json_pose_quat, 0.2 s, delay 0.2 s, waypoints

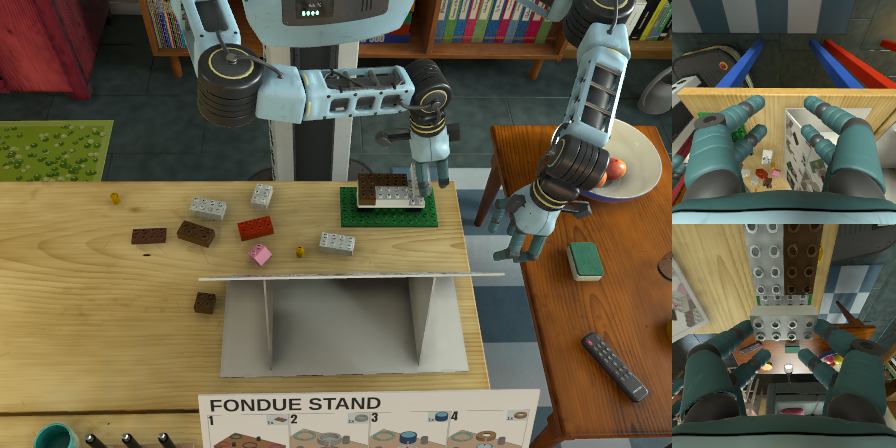R 371 132 110, 4 20 -98, -98 21 0, 59, tips 18 -37 131, 19 38 131, -19 24 130, -19 -23 130. L 540 214 108, -5 -21 -98, 98 -21 0, 39, tips 18 28 131, 19 -28 131, -19 -28 131, -19 28 131. Base. Camera 1024 -238 1001, -54 16 -83, 23 97 4
{"right": {"position": [0.371, 0.132, 0.110], "rotation": [0.079, -0.625, 0.774, 0.064], "gripper": 0.059, "thumb": [0.018, -0.037, 0.131], "index": [0.019, 0.038, 0.131], "middle": [-0.019, 0.024, 0.130], "ring": [-0.019, -0.023, 0.130]}, "left": {"position": [0.540, 0.214, 0.108], "rotation": [0.067, 0.772, 0.627, -0.084], "gripper": 0.039, "thumb": [0.018, 0.028, 0.131], "index": [0.019, -0.028, 0.131], "middle": [-0.019, -0.028, 0.131], "ring": [-0.019, 0.028, 0.131]}, "base": [0.000, 0.000, 0.000]}

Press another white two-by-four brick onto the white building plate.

{"right": {"position": [0.370, 0.133, 0.088], "rotation": [0.082, -0.625, 0.773, 0.066], "gripper": 0.044, "thumb": [0.018, -0.029, 0.130], "index": [0.019, 0.024, 0.129], "middle": [-0.019, 0.025, 0.130], "ring": [-0.019, -0.024, 0.130]}, "left": {"position": [0.540, 0.213, 0.108], "rotation": [0.067, 0.771, 0.628, -0.084], "gripper": 0.040, "index": [0.019, -0.028, 0.132]}}
